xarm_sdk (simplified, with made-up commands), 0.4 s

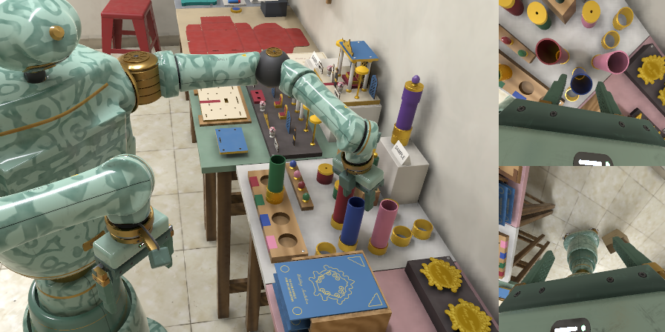R 434 -96 284, 0 0 -100, 0 -100 0, 110. L 558 460 162, 6 26 -97, 98 -20 0, 55. Base. Camera 885 -413 941, -47 63 -61, 78 62 4
right.set_servo_cartesian([434.4, -96.0, 283.9, 180.0, 0.1, 0.0])
right.set_gripper_position(850)
left.set_servo_cartesian([557.7, 459.7, 162.3, 179.8, -15.2, 78.6])
left.set_gripper_position(428)
base.move(0.0, 0.0, 0.0)

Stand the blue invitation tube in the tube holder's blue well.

right.set_servo_cartesian([434.2, -95.9, 284.0, 180.0, 0.1, 0.0])
left.set_servo_cartesian([557.9, 459.6, 131.2, 179.7, -15.2, 78.1])
base.move(-0.1, -0.1, 0.0)
